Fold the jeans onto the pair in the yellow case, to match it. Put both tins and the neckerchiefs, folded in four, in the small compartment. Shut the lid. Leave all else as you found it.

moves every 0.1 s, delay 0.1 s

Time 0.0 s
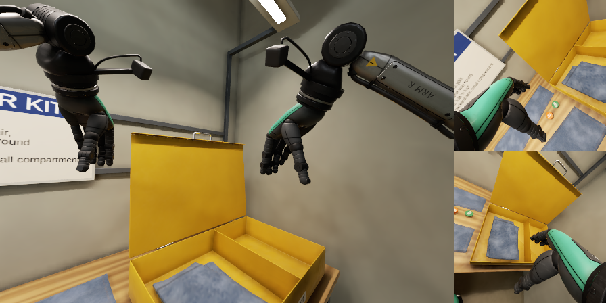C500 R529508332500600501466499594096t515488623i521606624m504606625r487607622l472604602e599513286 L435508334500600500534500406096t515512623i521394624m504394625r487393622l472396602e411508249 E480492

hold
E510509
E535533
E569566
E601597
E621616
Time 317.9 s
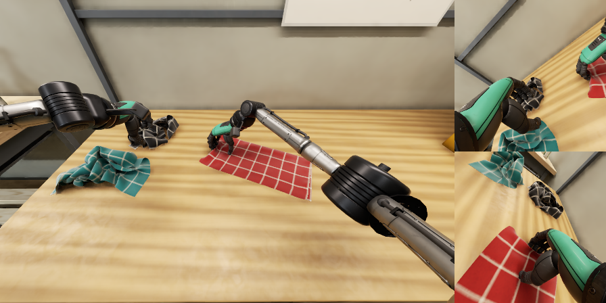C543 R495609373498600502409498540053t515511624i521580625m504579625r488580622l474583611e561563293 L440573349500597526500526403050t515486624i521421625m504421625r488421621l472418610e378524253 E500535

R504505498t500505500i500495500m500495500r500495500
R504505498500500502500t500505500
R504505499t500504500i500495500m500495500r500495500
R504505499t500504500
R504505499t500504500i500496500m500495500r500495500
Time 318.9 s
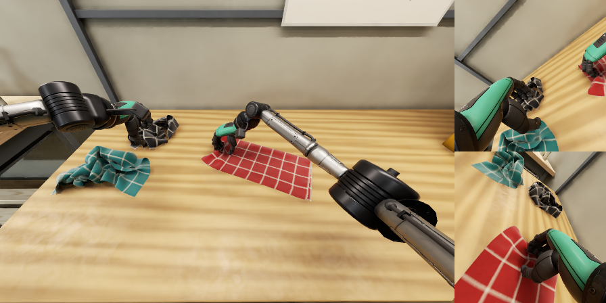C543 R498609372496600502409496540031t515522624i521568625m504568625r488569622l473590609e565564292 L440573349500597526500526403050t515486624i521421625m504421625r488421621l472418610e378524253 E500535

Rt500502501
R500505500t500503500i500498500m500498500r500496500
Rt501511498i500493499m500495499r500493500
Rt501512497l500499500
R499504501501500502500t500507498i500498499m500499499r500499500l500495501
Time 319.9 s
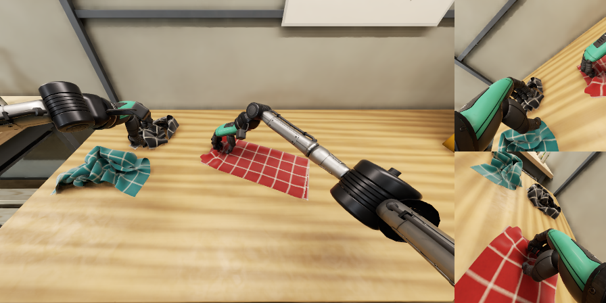C543 R497609372494600503409493540031t515526623i521571625m504572626r488572622l472576609e565564292 L440573349500597526500526403050t515486624i521421625m504421625r488421621l472418610e379524253 E500535

R499503501t500484501i500506500m500506500r500506500l500505500
R499504500500500499500t500485500
R499506500498500496500t500487500
R500507500497500494500t500490500
Rt500493500
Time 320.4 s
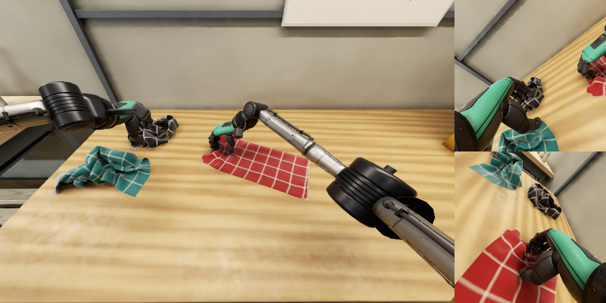C543 R495609373497600501409497540052t515512624i521578625m504578626r488578622l472581609e561562293 L440573349500597526500526403050t515486624i521421625m504421625r488421621l472418610e378524253 E500535

Rt500503500i500498500m500497500r500498500l500497500
R504505499
R505505499t500506500i500495500m500495500r500496500l500495500
R504505499t500506500l500497500
R503505499t500509500i500495500m500495500r500495500l500496500
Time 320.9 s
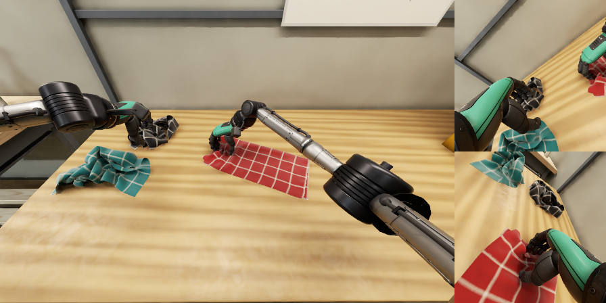C543 R496610373499600501409499540047t515512624i521575625m504575625r488576622l472577609e562562293 L440573349500597526500526403050t515486624i521421625m504421625r488421621l472418610e378524254 E500535

R504505499t500505500
R504505499t500509500i500495500m500496500r500495500l500495500
R504505498t500502500i500499500m500500501r500495500l500494500
R504505498t501511499i500495499m500498500r500495500
R504505499t501518497i499490498m500495499r500495500l500496500
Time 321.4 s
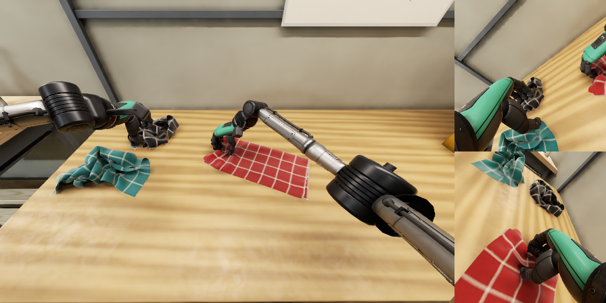C543 R498610372499600500409499540037t515519624i521570625m504571625r488568622l472570609e564563293 L440573349500597526500526403050t515486624i521421625m504421625r488421621l472418610e378524253 E500535

R503505499t502522495i499488497m500493498l500497500
R502505499t501518496i500490498m500493499r500496500l500496500
Rt501511497i500493499m500494500r500495500l500495500
Rt500505499m500495500r500495500l500495500
Rt500502500i500496500r500495500l500495500
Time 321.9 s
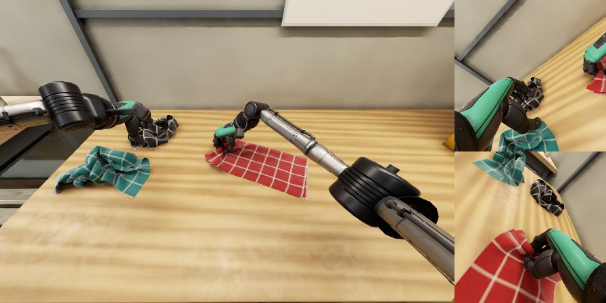C543 R498610372499600501408499540004t516540620i521558623m504562623r488562622l472564609e564563292 L440573349500597526500526403050t515486624i521421625m504421625r488421621l472418610e379524253 E500535

Rt499498501i500498500m500498500r500496500l501496500
Rt499495502i500499501m500499501r500496500l501496500
Rt499494502i500500501
Rt499494502i500501501r500498499l500498500
Rm500499501r500498499l500498500
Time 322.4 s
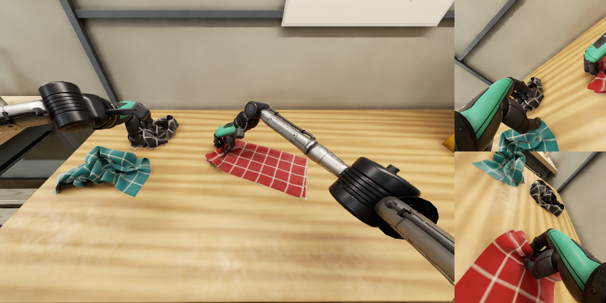C543 R498610372499600501409499540007t515536622i521556624m504559624r488556622l473558609e564563292 L440573349500597526500526403050t515486624i521421625m504421625r488421621l472418610e379524253 E500535

hold
Rt500497502
Rr500499500
Rt500497501r500499500l500499500
Ri500500501m500499501r500498500l500498500
hold
R502504499i500501501m500500501r500500501l500501500
R502504499t500499501i500502500m500502500r500504500l500505500
Rt500501501i500503500m500503500r500507500l499507500
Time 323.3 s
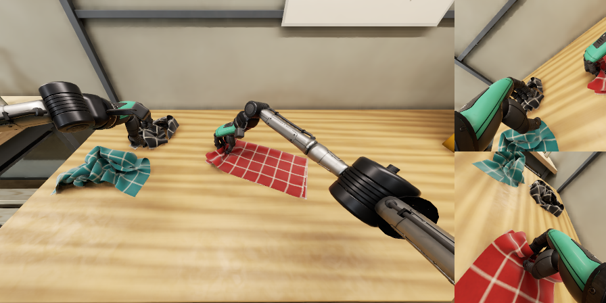C543 R498610372499600501408499540009t515533624i521557625m504557625r488553622l473555609e565563292 L440573349500597526500526403050t515486624i521421625m504421625r488421621l472418610e379524253 E500535

Rt500500501i501500500m500499500r500503500l500503500
Rt500501500i501500500m500500501
R501504500t501508498i500495499m500497499r500495500l500495500
Rt502516494i499491497m500495498r500495500l500495500
Rt502519493i499490497m500495498
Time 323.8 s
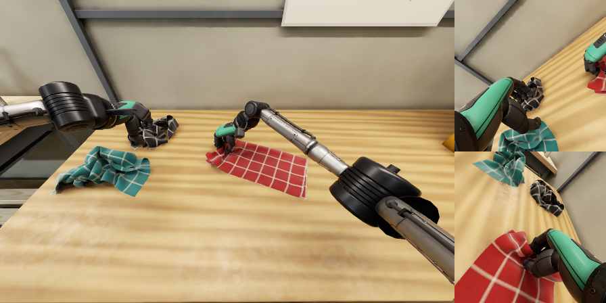C543 R498610372499600500409499540004t515537623i521556625m504557625r488555622l472557609e564563292 L440573349500597526500526403050t515486624i521421625m504421625r488421621l472418610e378524253 E500535

Rt502517493i499491496
Rm500496498
R501503500t502516494i499491496r500499500l500499500
hold
hold
Rr500499500
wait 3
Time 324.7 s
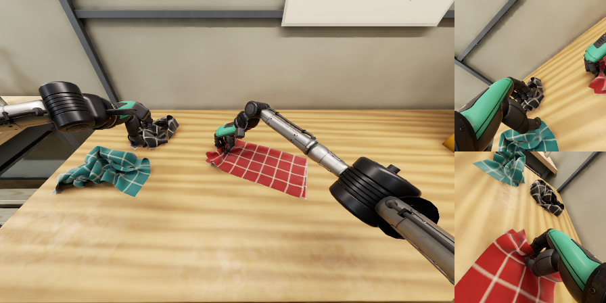C543 R499610372499600500408499540000t515541622i520556625m504556624r487552622l472554609e564563292 L440573349500597526500526403050t515486624i521421625m504421625r488421621l472418610e378524253 E500535

R501498500
R502493499
R502489499m501496499
R502488499
R502488499
R502488499t502516494i500489497m500495498l500499500
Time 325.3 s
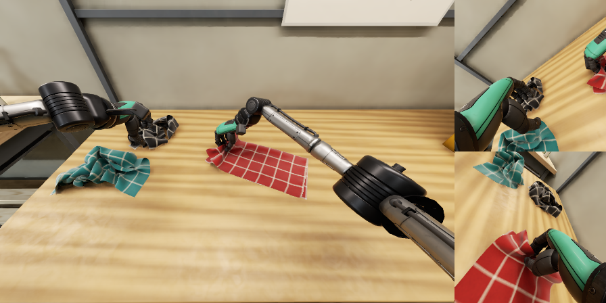C543 R499605371499600500409499540000t515541623i520556625m504555625r487552622l472554609e566562292 L440573349500597526500526403050t515486624i521421625m504421625r488421621l472418610e378524253 E500535

R502488500r500499499
R502488500
R502488499t502517493i499488495m500494498r500498500l500499500
R502488499
R502488499
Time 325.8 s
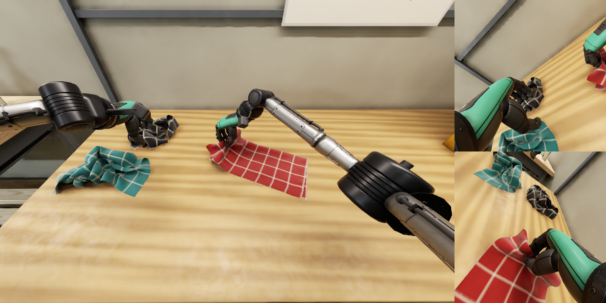C543 R500599371499600500409499540000t516540623i521555625m504555625r487551622l472552609e568560293 L440573349500597526500526403050t515486624i521421625m504421625r488421621l472418610e378524253 E500535

R501489499t502518493
R501493500l501499500
hold
R500499500
hold
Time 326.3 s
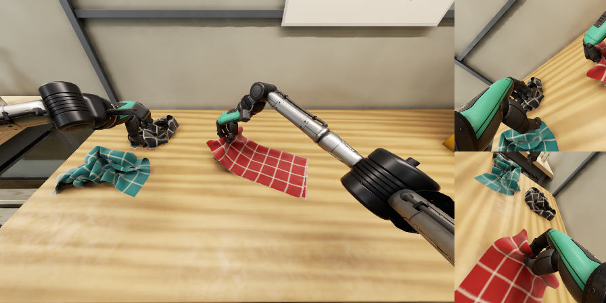C543 R501595370499600500409499540000t516540623i521556625m504555625r487550622l473551609e569559293 L440573349500597526500526403050t515486624i521421625m504421625r488421621l472418610e378524253 E500535

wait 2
R507493497501500502500
R513486494503500505500
R517484493503500507500
R517486493503500508500
R516488494503500507500
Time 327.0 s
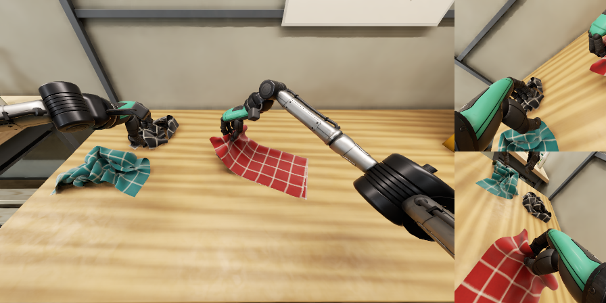C543 R506590368492600504409491540000t516540623i521556625m504555625r487550622l473551609e578562290 L440573349500597526500526403050t515486624i521421625m504421625r488421621l472418610e378524253 E500535

R516491493503500507500e523505489
R517493493503500508500
R518494492503500509500
R518495492504500510500
R518496492504500510500
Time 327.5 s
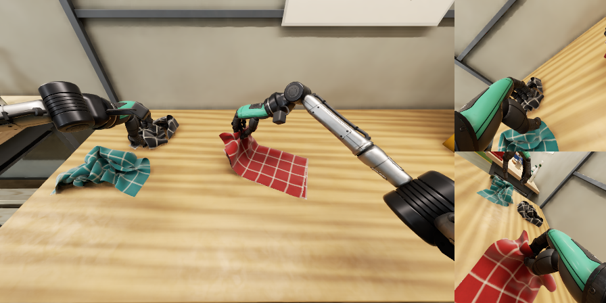C544 R514585365477597511411475539000t516541623i521556625m504555625r487550622l473551609e590566282 L440573349500597526500526403050t515486624i521421625m504421625r488421621l472418610e378524253 E500535

R518497492504500510500
R518498492504500509500
R518499492504500509500i499487495
R518499492504500510500
R518501492504500510500
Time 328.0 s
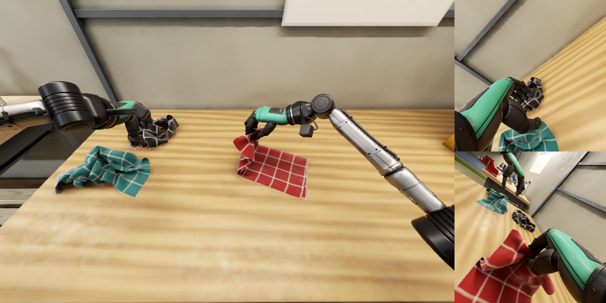C544 R523584360460590518418456536000t516541623i521556626m504555625r487550622l473551609e599572271 L440573349500597526500526403050t515486624i521421625m504421625r488421621l472418610e378524253 E500535

R518504493504500511500
R517506492504500511500
R517508492504500511500
R517509492504500510500
R517510492504500510500
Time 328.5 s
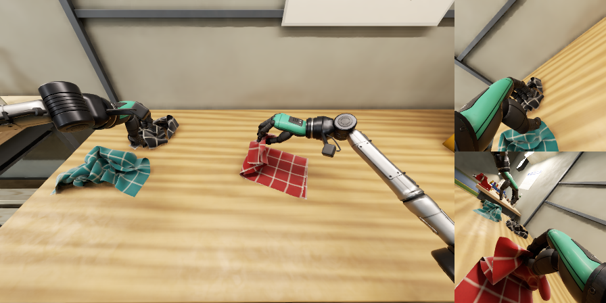C544 R532586357443578525428438532000t516541623i521556626m504555625r487550622l473551609e602579260 L440573349500597526500526403050t515486624i521421625m504421625r488421621l472418610e378524253 E500535

R517511492504500511500
R517511493504500511500e497513484
R516511493504500510500m501494497e497511486
R515511493504500509500
R514512493504500508500
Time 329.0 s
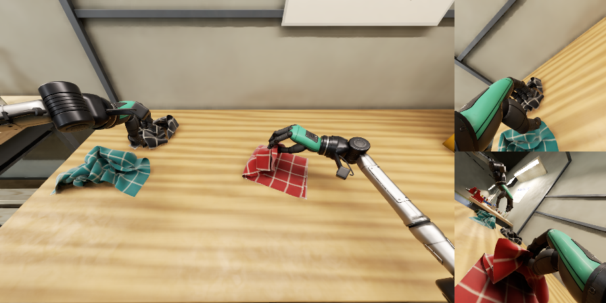C544 R541591353430564531442423526000t516541623i521556626m504555625r487550622l473551609e601586251 L440573349500597526500526403050t515486624i521421625m504421625r488421621l472418610e378524253 E500535

R514513493504500508500
R515514493504500508500
R513513493503500508500
R508508496502500505500
hold
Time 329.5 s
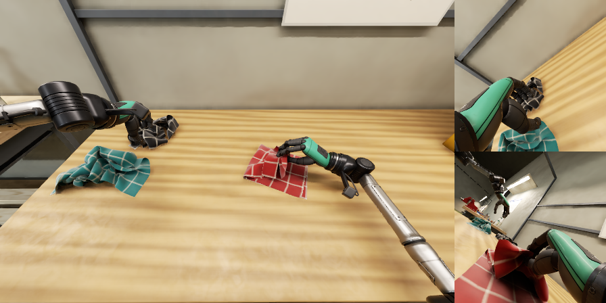C544 R548597350421550536454414521000t516541623i521556626m504555625r487550622l473551609e596591247 L440573349500597526500526403050t515486624i521421625m504421625r488421621l472418610e378524253 E500535

hold
hold
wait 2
R500500500t501517493i499488495
R500501500t501510496i499492497m500497498r500503500l499503500
R500501499t500499500i500500499m500502500r500507500l500505500
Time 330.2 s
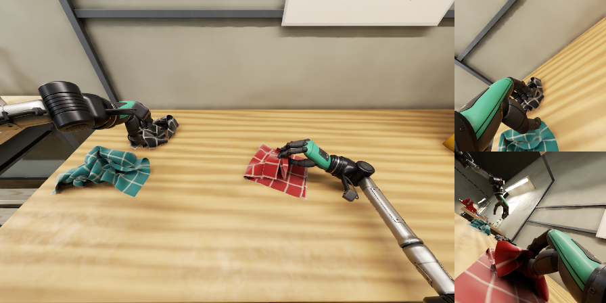C544 R548598350421550536454413520000t516541623i521556626m504555625r487550622l473552609e596591248 L440573349500597526500526403050t515486624i521421625m504421625r488421621l472418610e378524253 E500535

R501501499t499495501i500502500m500504500r500507500l500509500
R502501499t499490501i500507500m500507500r500510500l500511500
R502501499t499493501i500504500m500504500r500505500l500506500
R502501499t500493500i500506500m500506500r500507500l500507500
R503500498t500498500i500502500m500502500r500503500l500503500
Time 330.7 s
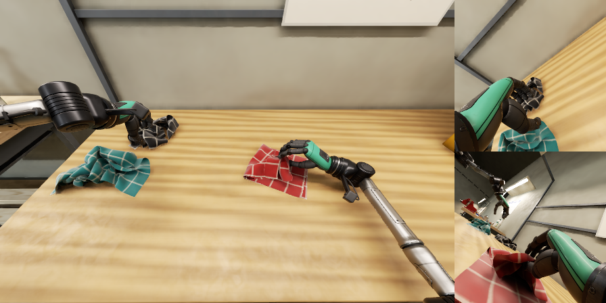C544 R549599349421550536454413520015t515532624i521561625m504562625r487562622l473563609e596591247 L440573349500597526500526403050t515486624i521421625m504421625r488421621l472418610e378524253 E500535

R506500497t500496500i500504500m500504500r500504500l500505500
R509500496
R513501494t500497500i500503500m500503500r500503500l500503500
R516501492t500497500i500503500m500503500r500503500l500502500
R518501492
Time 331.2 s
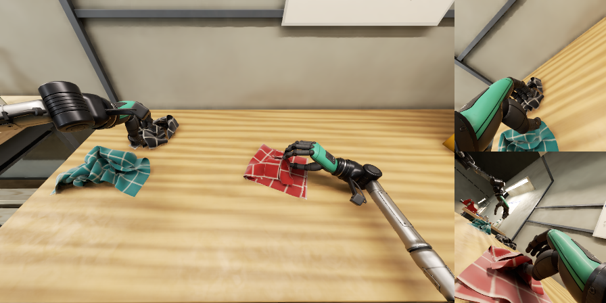C544 R555599347421550536454413520024t515527624i521566625m504566625r487567622l472569609e598591245 L440573349500597526500526403050t515486624i521421625m504421625r488421621l472418610e378524253 E500535

R519500492l500501500
R519500491499499499500e511493494
R520499491498499498500
R521499491498500498500
R521499490499500498500
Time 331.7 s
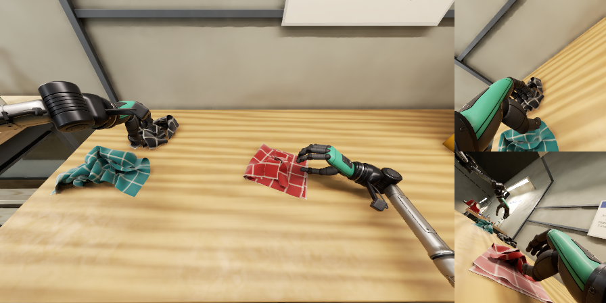C544 R565599342422552534452415522026t515526624i521567625m504568625r487568622l472570609e603588241 L440573349500597526500526403050t515486624i521421625m504421625r488421621l472418610e378524253 E500535

R521500490499500497500
R520500491499500497500
R519499492499500497500
R517499493498500497500t500498500i500502500m500502500r500502500l500503500
R515498494497500494500
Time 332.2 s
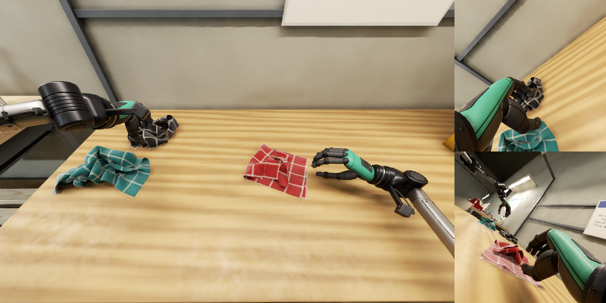C544 R576599337425557534448418524027t515526624i521568625m504568625r487568622l472570609e608585238 L440573349500597526500526403050t515486624i521421625m504421625r488421621l472418610e378524253 E500535

R513496495496501491500t500497500i500503500m500503500r500503500l500503500e515484493
R511492496495502490500t501497500i500503500m500503500r500503500l500503500
R510490496495501489500t501497500i500503500
R510488496495501489500t500496500i500504500m500504500r500504500l500504500
R510486497495502490500m500503500
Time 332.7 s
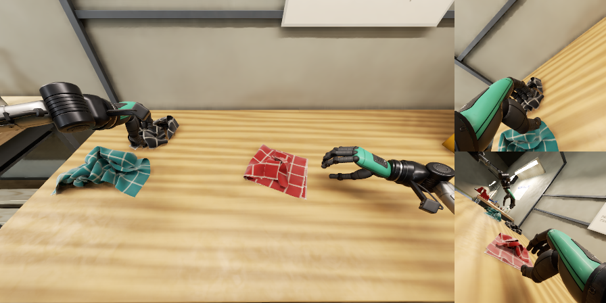C543 R583596335438573530435431532036t515522624i521573625m504573625r487573622l472575609e616576234 L440573349500597526500526403050t515486624i521421625m504421625r488421621l472418610e378524253 E500535

R509485498495502490500t500495500i500504500m500504500r500505500l500504500
R508483499495502490500t500497500i500502500r500502500
R507483500495502489500t500495500i500504500m500505500r500504500l500505500
R505483500495501490500
R503489500497501494500i500503500
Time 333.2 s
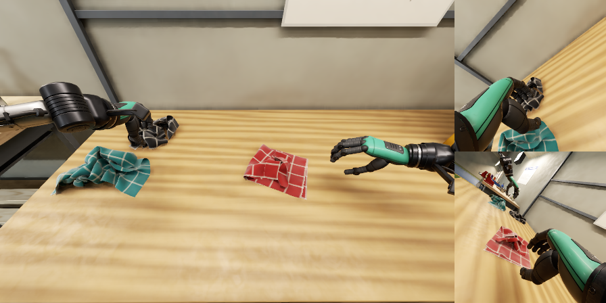C543 R587588334454586524424448540048t515515624i521578625m504579625r487579622l472581609e623564233 L440573349500597526500526403050t515486624i521421625m504421625r488421621l472418610e378524253 E500535

hold
R500500500
hold
R498500501t500499500i500501500r500502500l500501500
R488499505499499497500e502494506
R477499509497499494500t500498500i500502500m500502500r500502500l500502500
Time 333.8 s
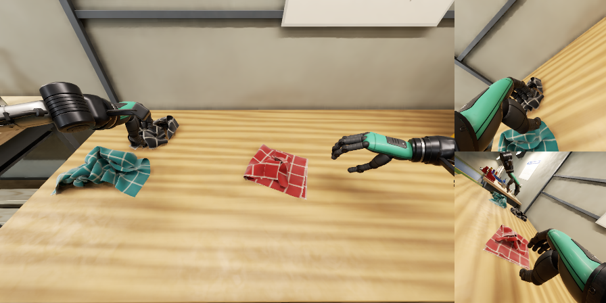C543 R585587335457587523423452541051t515514624i521580625m504580625r487581622l472583609e623562234 L440573349500597526500526403050t515486624i521421625m504421625r488421621l472418610e378524253 E500535

R473498511496500493500
R472499511497500493500t500498500i500502500m500502500r500502500
R472500511497500494500
R472500511497500494500t500498500i500502500m500502500r500502500l500502500
R471499511497500493500
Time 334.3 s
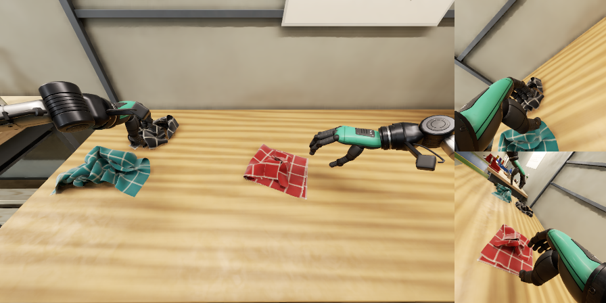C543 R571588341469594516417465544055t515512624i521582625m504582625r487583622l472585609e621562244 L440573349500597526500526403050t515486624i521421625m504421625r488421621l472418610e378524253 E500535

R472499511497500493500t500498500i500502500m500502500r500502500
R472500510497500493500
R472501510497500493500t500498500i500502500m500502500r500502500l501502500
R472501510497500493500
R472501510497500494500
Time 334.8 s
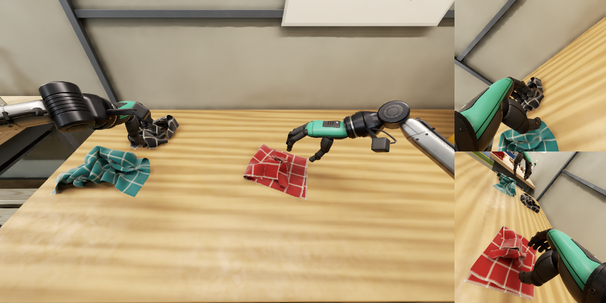C543 R557588346482598510413479545060t514509624i521585625m504585625r487585622l473588609e615565256 L440573349500597526500526403050t515486624i521421625m504421625r488421621l472418610e378524253 E500535

R472502510497500494500
R472505510497500494500
R472508510498500495500
R472511509498500495500
R472513509498500495500
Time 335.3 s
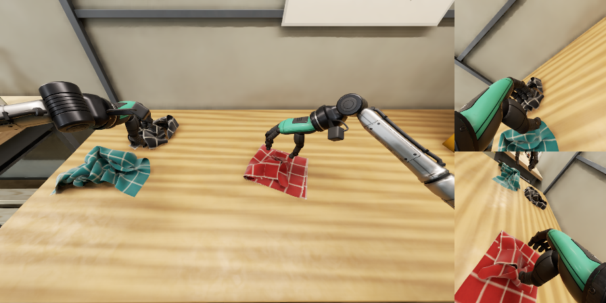C543 R542592351492600504412491546061t514509624i521585625m504585625r487585622l473588609e605567269 L440573349500597526500526403050t515486624i521421625m504421625r488421621l472418610e378524253 E500535

R472515509498500494500
R473517508497500494500
R475517508498500495500
R484510505499500497500
R494503501
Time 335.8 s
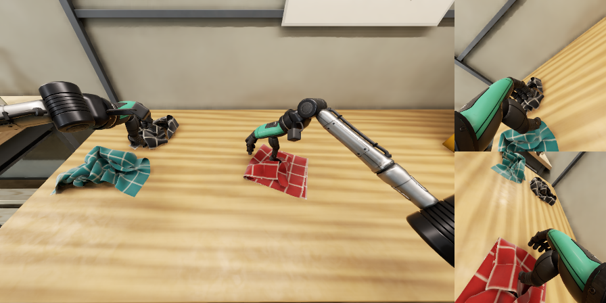C544 R530600355501600499411501547061t514509624i521585625m504585625r487585622l473588609e594569277 L440573349500597526500526403050t515486624i521421625m504421625r488421621l472418610e379524253 E500535

hold
hold
hold
R496504507t501502500i500498500m500498500r500498500l500498500
R492508513t501505500i500497500m500499500r500494500l500493500
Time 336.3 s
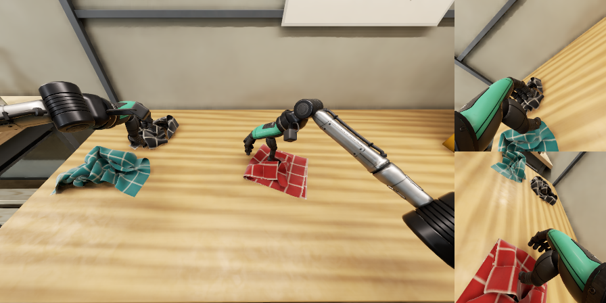C543 R529601357501600500412501547061t515509624i521585625m504585625r487585622l473588609e593569278 L440573349500597526500526403050t515486624i521421625m504421625r488421621l472418610e378524253 E500535

R492509512t500503500m500498500r500498500l500499500
R494509508500500499500t500503500r500495500l499496500
R498509504t500511499i500494500m500496500r500496500l500496500
R501508501t500500501i500499500m500500501r500499500l500498500
R502508499t500507500i500495500m500497500r500497500l500497499
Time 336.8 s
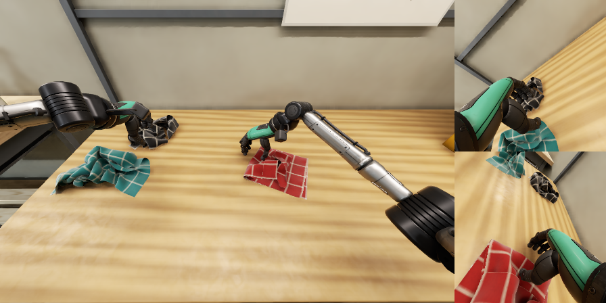C543 R526606361502600499412502547047t515518624i521579625m504582625r487579622l473581610e589570280 L440573349500597526500526403050t515486624i521421625m504421625r488421621l472418610e378524253 E500535

R502508499t500495500i500501500m500499500r500502500l500502500
R502507499
R501506499l500503500
R501505499t500498500e502499499
R500504499e502498500
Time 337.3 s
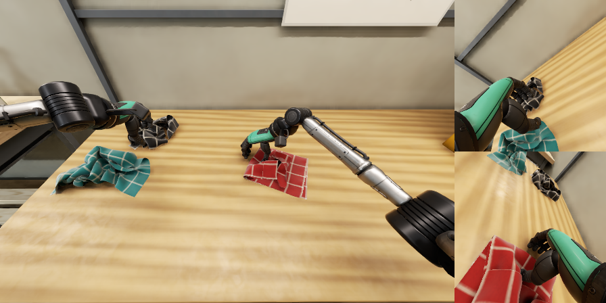C543 R527609360502600499412502547052t515513624i521580625m504581625r487580622l473583609e589571279 L440573349500597526500526403050t515486624i521421625m504421625r488421621l472418610e378524253 E500535

R500502500
R500503500
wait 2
R501503499500500501500
R501503499500500502500t500503500i500498500m500498500r500497500l500498500
R502504499t500504500m500499500r500494500l500494500
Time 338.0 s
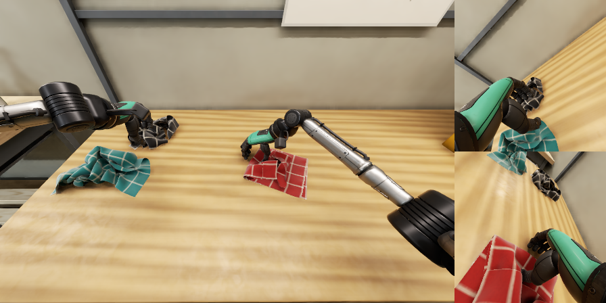C543 R527610360501600500412500547052t515513624i521580625m504580625r487580622l472583609e590571279 L440573349500597526500526403050t515486624i521421625m504421625r488421621l472418610e379524253 E500535

R503504498500500501500t501510500i500495500m500498500l500494500
R503504498t500502500i500498500m500498500r500498499l500499500
R503504498t500504500i500495500m500495500r500496499l500496500
R503504498t500504500i500495500m500495500r500497500
R503504498m500495500r500495500l500496500
